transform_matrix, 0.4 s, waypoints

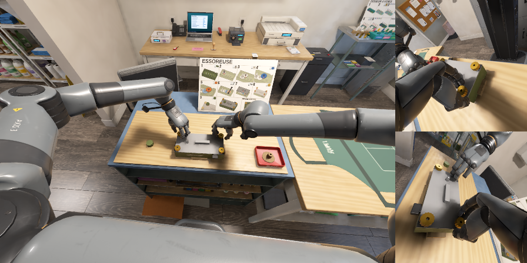R 530 -65 83, 0 -1 -100, 41 91 0, 33, tips 16 22 124, 26 72 125, 6 72 125, -13 40 66. L 524 141 83, 0 1 -100, 53 85 1, 33, tips 17 -22 124, 26 -72 125, 6 -71 125, -13 -40 67. Base. Head 6 53. Camera 124 8 642, 60 6 -80, 10 -99 0
right matrix: -0.910 0.414 0.002 0.530 0.414 0.910 -0.006 -0.065 -0.004 -0.005 -1.000 0.083; gripper: 0.033; thumb: 0.016 0.022 0.124; index: 0.026 0.072 0.125; middle: 0.006 0.072 0.125; ring: -0.013 0.040 0.066
left matrix: -0.847 0.532 0.001 0.524 0.532 0.847 0.010 0.141 0.004 0.009 -1.000 0.083; gripper: 0.033; thumb: 0.017 -0.022 0.124; index: 0.026 -0.072 0.125; middle: 0.006 -0.071 0.125; ring: -0.013 -0.040 0.067
base: 0.000 0.000 0.000
head: 0.105 0.927

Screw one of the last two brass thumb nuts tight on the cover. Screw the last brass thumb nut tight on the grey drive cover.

right matrix: -0.998 -0.068 -0.001 0.531 -0.068 0.998 -0.008 -0.066 0.001 -0.008 -1.000 0.083; gripper: 0.034; index: 0.026 0.071 0.125
left matrix: -0.998 0.068 -0.003 0.522 0.068 0.998 0.005 0.140 0.003 0.005 -1.000 0.083; middle: 0.006 -0.072 0.125
